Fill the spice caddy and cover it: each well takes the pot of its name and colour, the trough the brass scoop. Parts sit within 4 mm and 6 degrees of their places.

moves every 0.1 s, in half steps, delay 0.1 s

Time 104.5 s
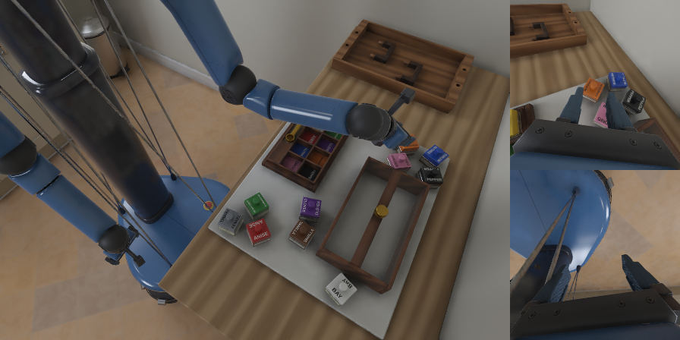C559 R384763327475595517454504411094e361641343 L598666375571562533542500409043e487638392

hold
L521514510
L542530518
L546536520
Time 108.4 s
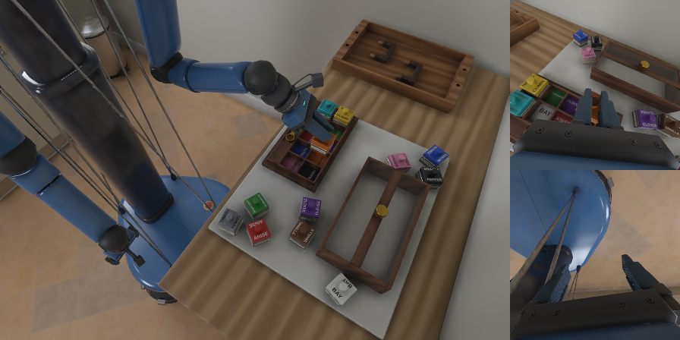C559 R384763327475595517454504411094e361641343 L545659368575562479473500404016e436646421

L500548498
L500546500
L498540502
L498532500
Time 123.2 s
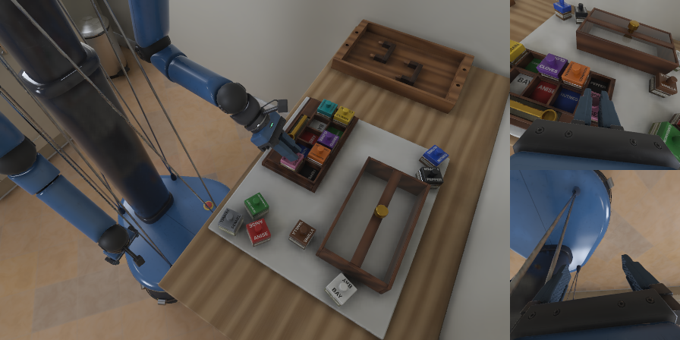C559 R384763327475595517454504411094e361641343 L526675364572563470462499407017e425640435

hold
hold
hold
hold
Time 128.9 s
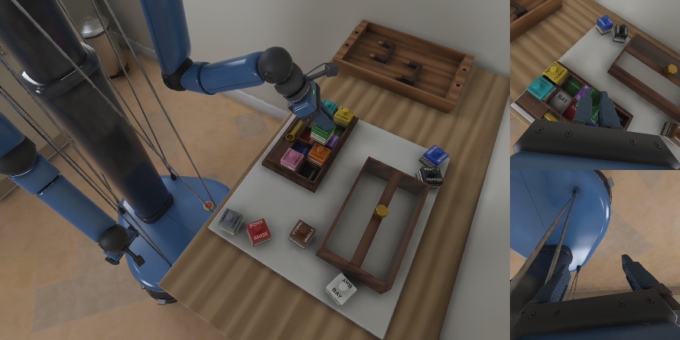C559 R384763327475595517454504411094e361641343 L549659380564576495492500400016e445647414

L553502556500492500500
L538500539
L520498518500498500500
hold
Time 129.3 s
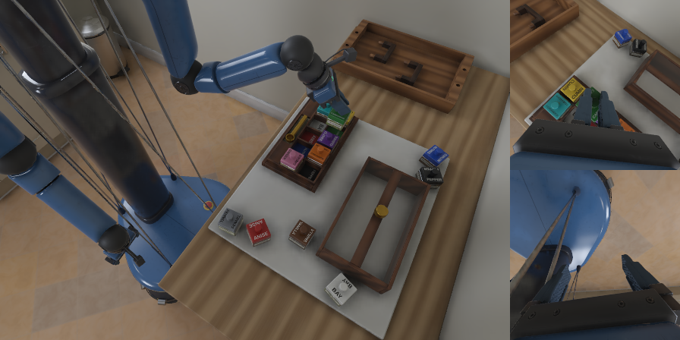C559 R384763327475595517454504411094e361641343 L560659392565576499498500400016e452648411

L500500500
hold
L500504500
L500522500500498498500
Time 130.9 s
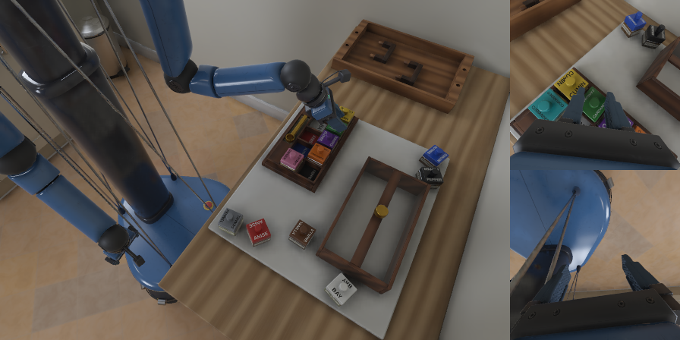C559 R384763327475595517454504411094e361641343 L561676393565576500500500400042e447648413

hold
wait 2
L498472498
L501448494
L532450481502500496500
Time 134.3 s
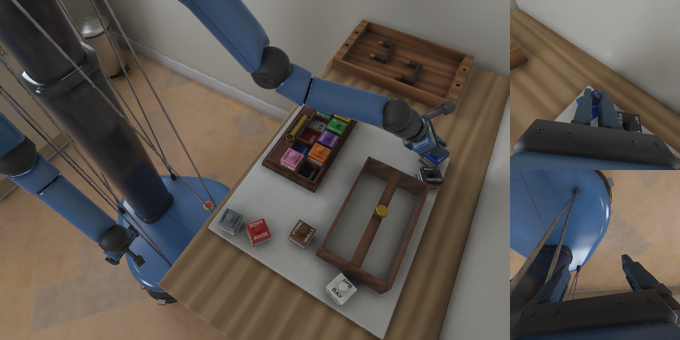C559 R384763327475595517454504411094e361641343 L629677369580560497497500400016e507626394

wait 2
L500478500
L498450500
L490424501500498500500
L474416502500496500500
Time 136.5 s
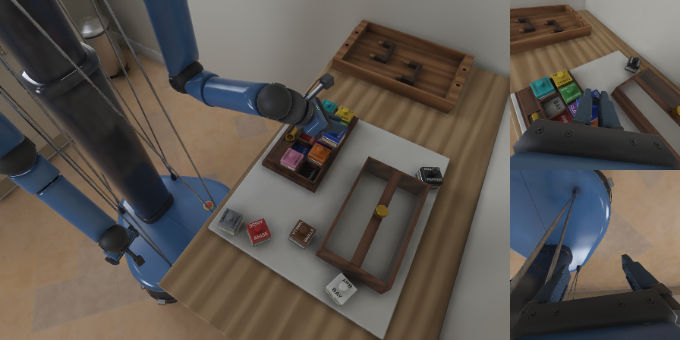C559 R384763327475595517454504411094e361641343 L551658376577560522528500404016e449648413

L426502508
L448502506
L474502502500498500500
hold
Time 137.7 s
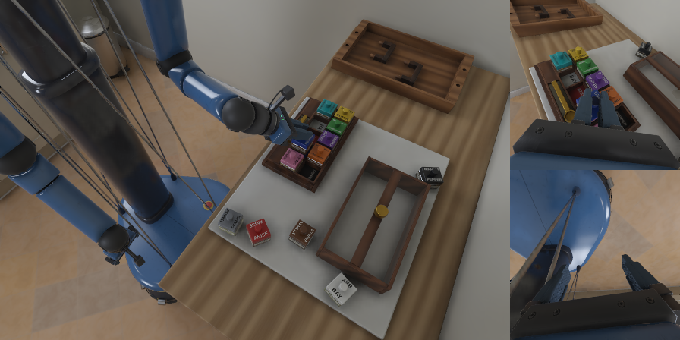C559 R384763327475595517454504411094e361641343 L533668377577559525531499405016e440646425

L500524500
L500518500500500500526
L500510500
L500504500
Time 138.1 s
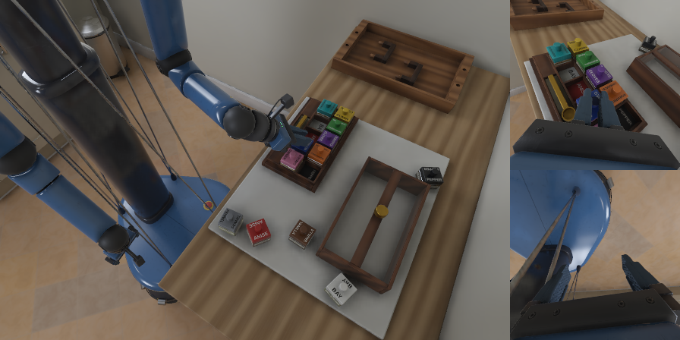C559 R384763327475595517454504411094e361641343 L534674377577559525531499405016e440646426

hold
hold
hold
hold
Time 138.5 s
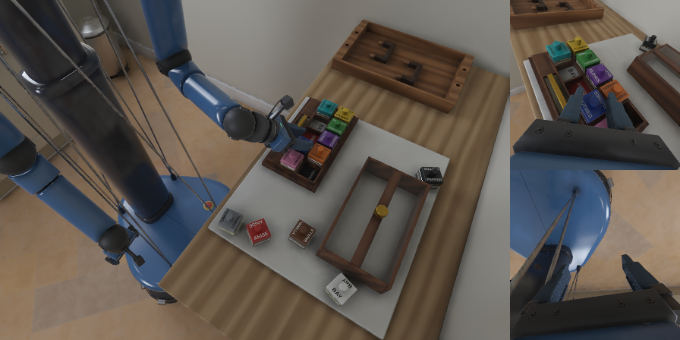C559 R384763327475595517454504411094e361641343 L534675377577559525531499405042e440646426

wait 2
L492474495
L483450485500504502500
L464452461500516502500
L451468440500526502500
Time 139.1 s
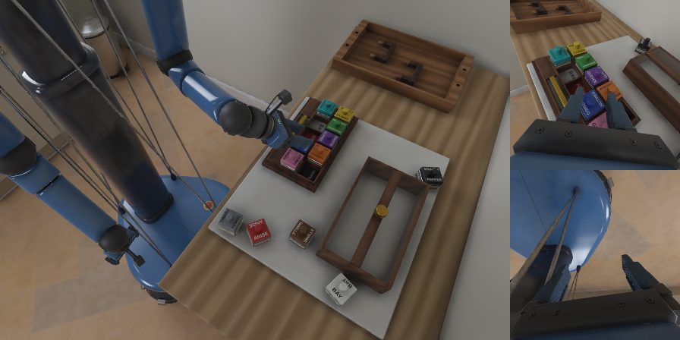C559 R384763327475595517454504411094e361641343 L531668375577560522528500404042e440646426

L446486432500532504500
L448496432500534504500
L452502436500534504500
L454504438501534506500
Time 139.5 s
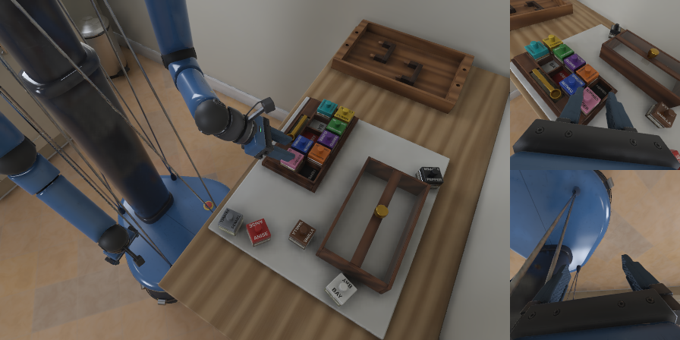C559 R384763327475595517454504411094e361641343 L519665360579562504504500400042e443645430

L457502440498534504500
L457502440498534504500
L457502440500534504500
L455502440502534504500
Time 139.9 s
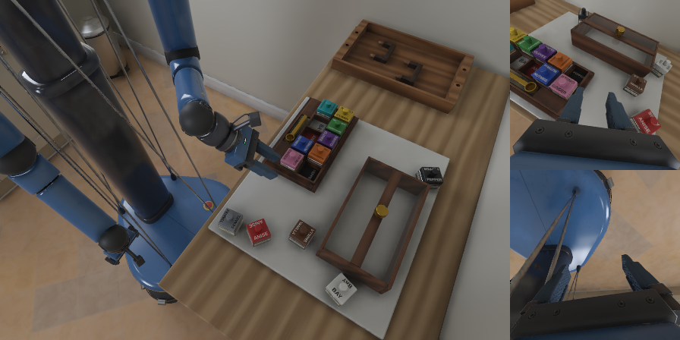C559 R384763327475595517454504411094e361641343 L509666346575564484479500402042e445645431

L452502438502534504500
L452502436500532504500
L450502432500532504500
L448502432502532504500
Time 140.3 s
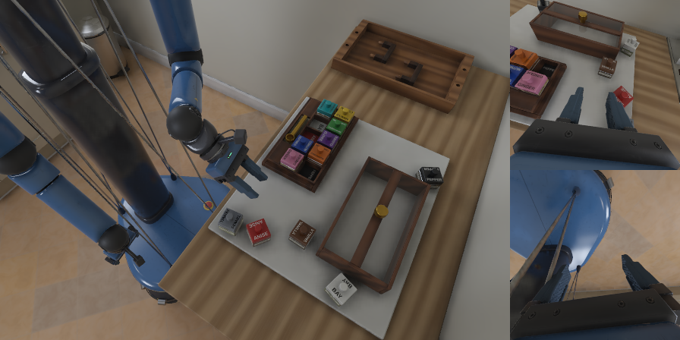C559 R384763327475595517454504411094e361641343 L499666332567566466455500411042e448646429

L455502442502524504500
L466502455500516502500
L480500476500510502500
hold
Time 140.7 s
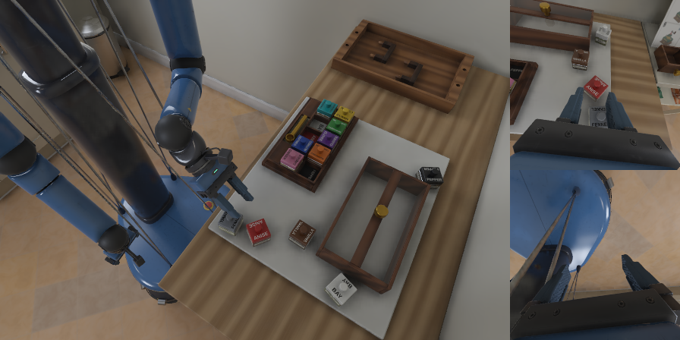C559 R384763327475595517454504411094e361641343 L490667320559568457441501419042e450647423

hold
hold
hold
hold
L519516486
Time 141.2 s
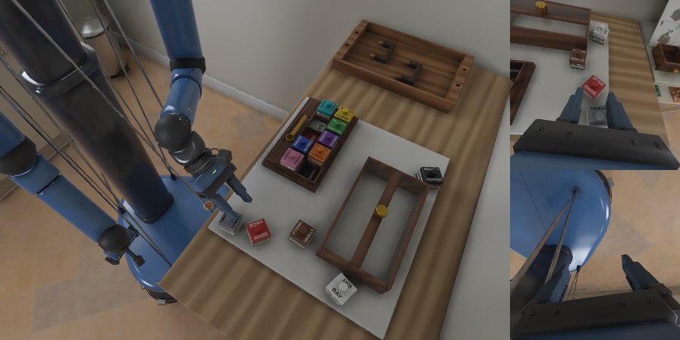C559 R384763327475595517454504411094e361641343 L490667320559568456440500420042e450647423

L538530473
L542534470498498500500
L538532471
L528530477
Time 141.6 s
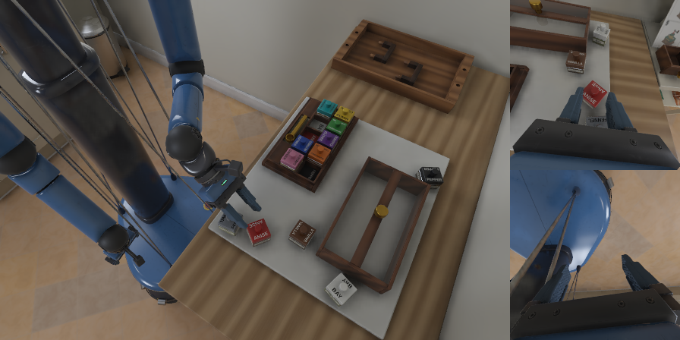C559 R384763327475595517454504411094e361641343 L496672315559568457441500419042e450647418

L519524486500502498460
L511516493500502498460
L506508495500500500460
L502504498500500500465
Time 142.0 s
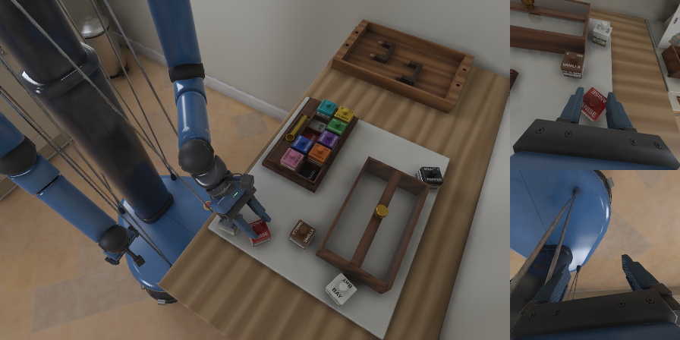C559 R384763327475595517454504411094e361641343 L501677312559568456440500420035e450648415

hold
hold
hold
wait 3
L500478500
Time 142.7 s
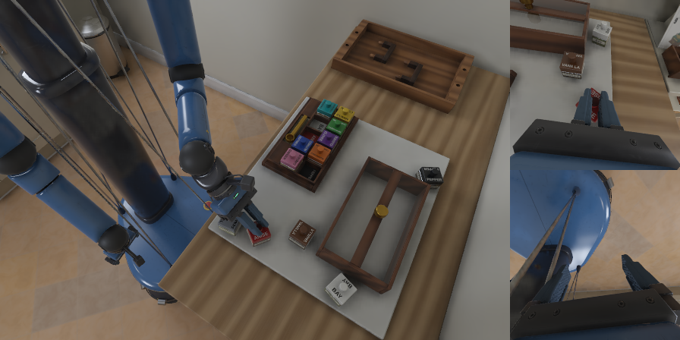C559 R384763327476595517454504411094e361641343 L501678311559567456440500420017e450648415

L502452502
L507426507500496500500
L512416521500494500500
L524434548500490500500
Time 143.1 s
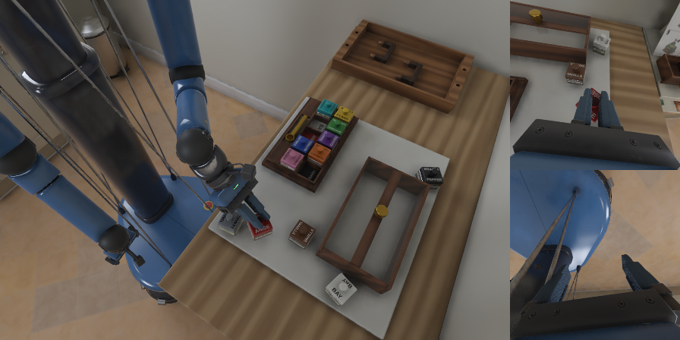C559 R384763327475595517454504411094e361641343 L502666313560568457442500419017e450648414

L540458573500484500500
L548480586500478500500
L548494590500476500500
L550500592500476498500
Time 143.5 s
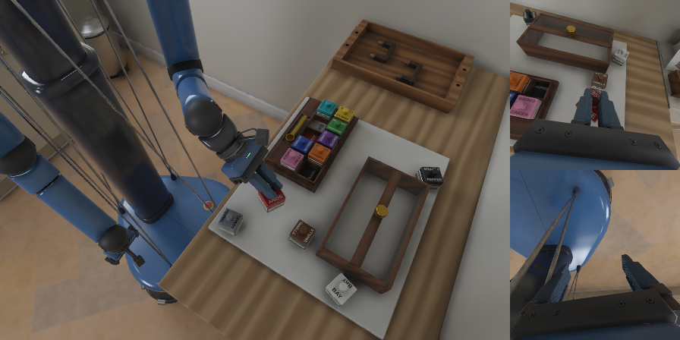C559 R384763327475595517454504411094e361641343 L511658329564568465453500412017e449647418

L550500590500476498500
L548500590500474500500
L548500592500474500500
L550502592502474498500
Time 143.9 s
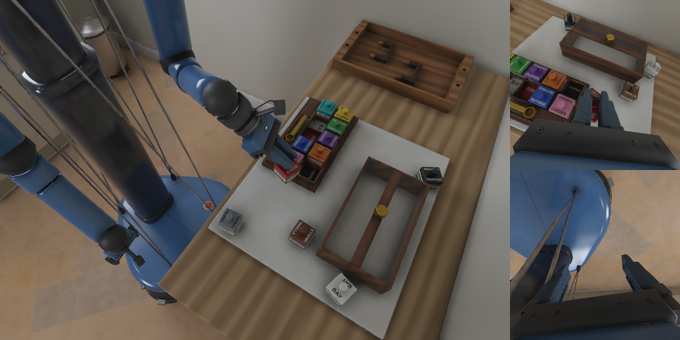C559 R384763327476595517454504411094e361641343 L521658350570568477470499405017e442646426

L550502590502474498500
L548502590500476500500
L548502590500478500500
L546502588500480500500
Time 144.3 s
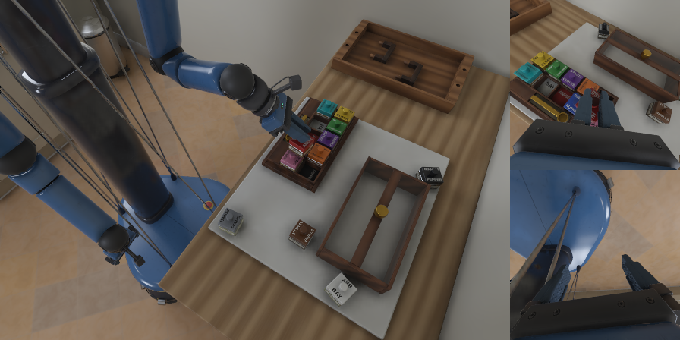C559 R384763327475595517454504411094e361641343 L532659370573568490487499401017e435645427

L543500583500482498500
L536500567502488498500
L526502546
L514500523500498500500
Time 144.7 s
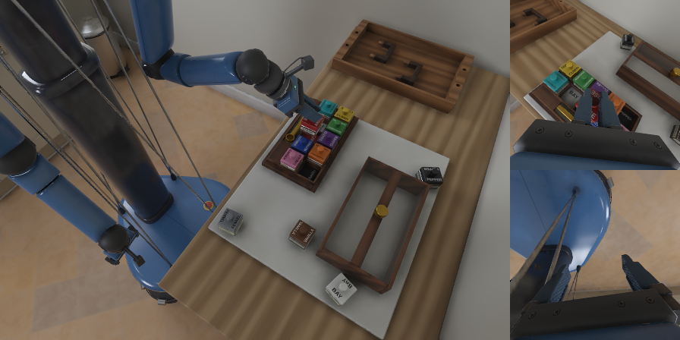C559 R384763327475595517454504411094e361641343 L540659386574568498498500400017e430644423

hold
hold
L500500500
L500504500
L498522500
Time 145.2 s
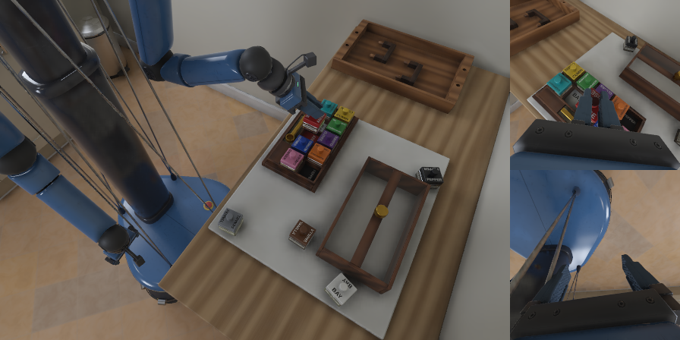C559 R384763327475595517454504411094e361641343 L542659388574568499499500400017e430645421

L498540500502502498500
L498546500
L498544500500500500500
L500538500
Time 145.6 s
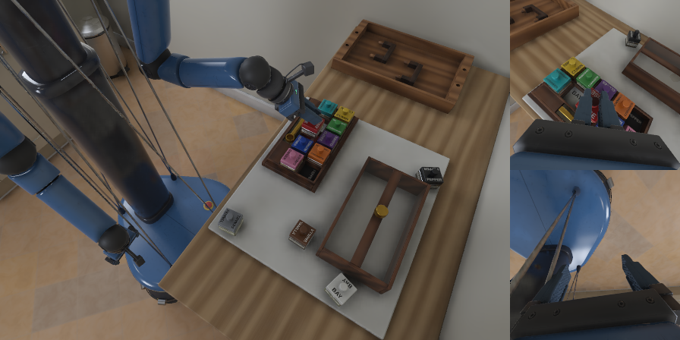C559 R384763327475595517454504411094e361641343 L541666388574567499498501400016e427644423

L500534500
L500526500
L498518500500500500526
L498510500
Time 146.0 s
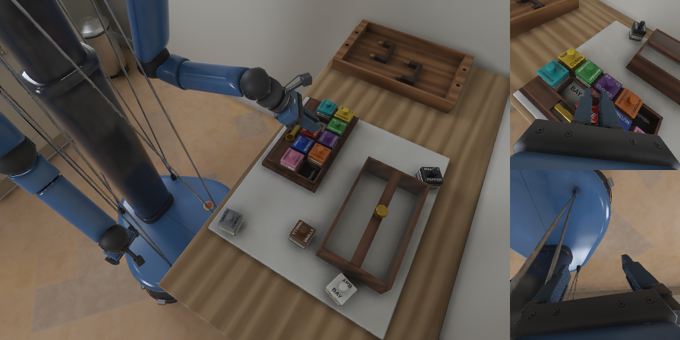C559 R384763327475595517454504411094e361641343 L542674388574567499498500400017e426643423

L500504500
hold
hold
hold
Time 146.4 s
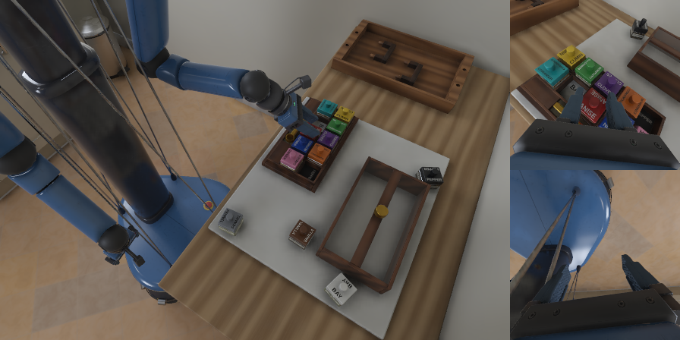C559 R384763327475595517454504411094e361641343 L541675388574567499498500400043e426643423

hold
hold
L500470496
L505444490500498500500
L538450471500494498500
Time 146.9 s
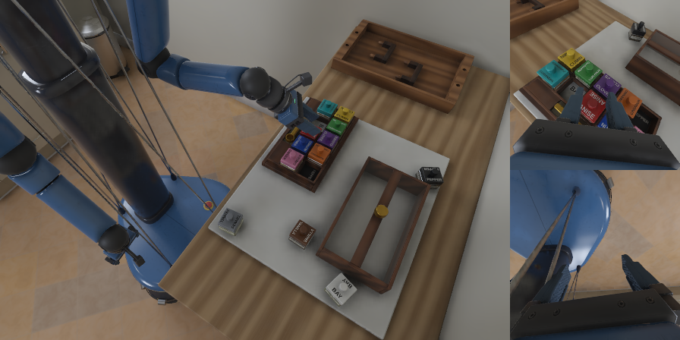C559 R384763327475595517454504411094e361641343 L541671388574567499498500400043e427643423

L572470454500492498500
L590488446500490498500
L591498444500488496500
L589500444500486496500
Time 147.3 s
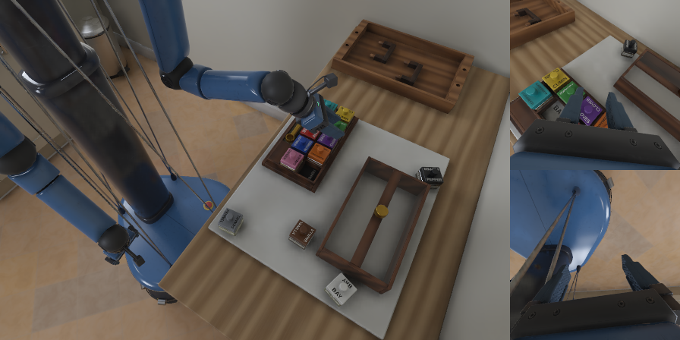C559 R384763327475595517454504411094e361641343 L557666378575566504505500400043e444647416

L588498446500486496500
L588500446500488496500
L588502446502488496500
L590500446502486496500
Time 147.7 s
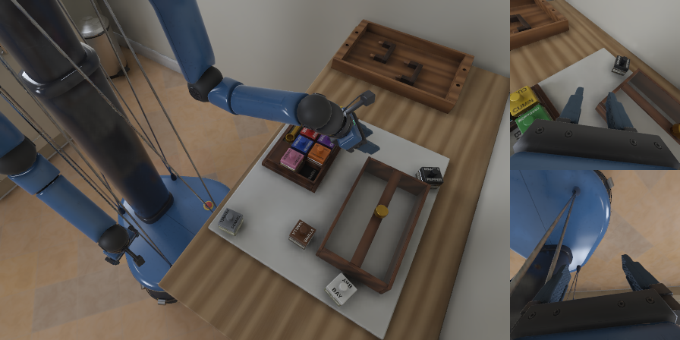C559 R384763327476595517454504411094e361641343 L577666366576564512516500401043e465646403

L589500444500486496500
L588502446500490496500
L582502449500492498500
L569500458500492498500
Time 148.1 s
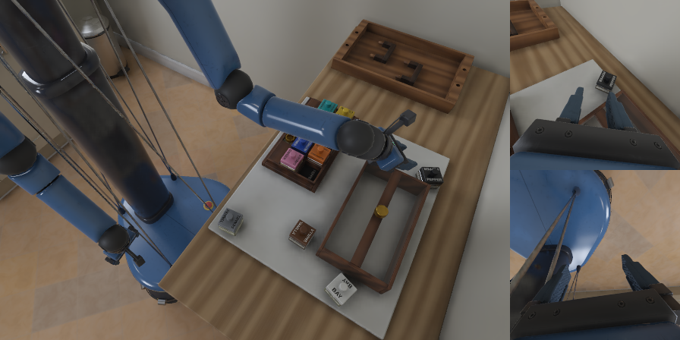C559 R384763327475595517454504411094e361641343 L598666354576561520525500403043e484638389

L552500469
L527502484
hold
hold
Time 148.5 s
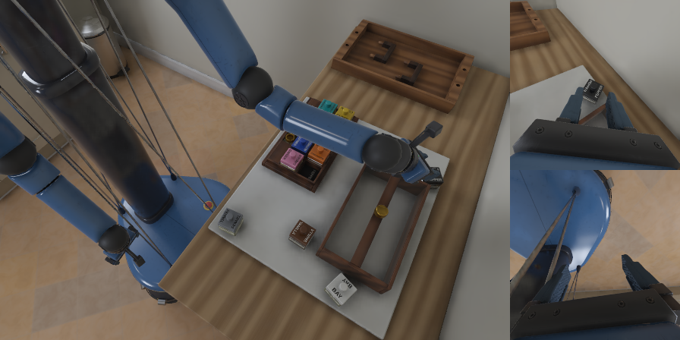C559 R384763327475595517454504411094e361641343 L607666348576561523528500404043e496629380

hold
L521516508500498500500
L541530512
L549534514
